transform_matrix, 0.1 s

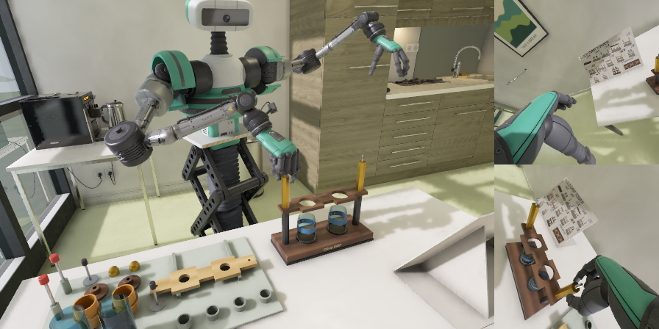R 473 -114 988, 2 0 -100, 97 26 2, 13, tips 17 28 124, 16 67 126, 6 45 70, -10 42 62, -21 41 56. L 410 489 1205, 0 0 -100, -100 1 0, 96, tips 15 12 123, 21 -106 124, 4 -106 125, -13 -107 122, -28 -104 102. Base. Camera 952 -597 1309, -74 55 -38, 62 79 -5
right matrix: -0.259 0.966 0.023 0.473 0.966 0.259 -0.003 -0.114 -0.009 0.021 -1.000 0.988; gripper: 0.013; thumb: 0.017 0.028 0.124; index: 0.016 0.067 0.126; middle: 0.006 0.045 0.070; ring: -0.010 0.042 0.062; little: -0.021 0.041 0.056
left matrix: -0.008 -1.000 -0.005 0.410 -1.000 0.008 0.000 0.489 0.000 0.005 -1.000 1.205; gripper: 0.096; thumb: 0.015 0.012 0.123; index: 0.021 -0.106 0.124; middle: 0.004 -0.106 0.125; ring: -0.013 -0.107 0.122; little: -0.028 -0.104 0.102
base: 0.000 0.000 0.000

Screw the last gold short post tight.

right matrix: -0.258 0.966 0.023 0.473 0.966 0.258 -0.003 -0.114 -0.009 0.022 -1.000 0.988; gripper: 0.008; thumb: 0.002 0.033 0.124; index: 0.029 0.063 0.126; middle: 0.006 0.045 0.069; ring: -0.010 0.042 0.061; little: -0.022 0.041 0.055
